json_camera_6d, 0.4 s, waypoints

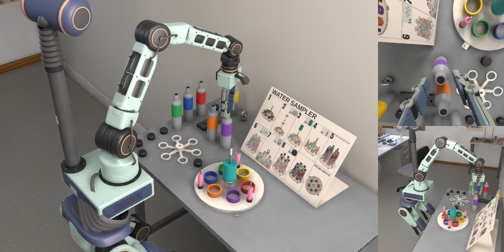R 157 -71 1893, 0 81 59, -51 51 -69, 49. Base. Camera 1264, 0 -81 -59
{"arm": {"position": [0.157, -0.071, 1.893], "rotation": [0.857, 0.302, -0.417, -0.515, 0.510, -0.689], "gripper": 0.049}, "base": [0.000, 0.000, 0.000]}

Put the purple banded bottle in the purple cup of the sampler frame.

{"arm": {"position": [0.157, -0.052, 1.907], "rotation": [0.857, 0.302, -0.417, -0.515, 0.512, -0.688], "gripper": 0.049}, "base": [0.000, 0.000, 0.000]}
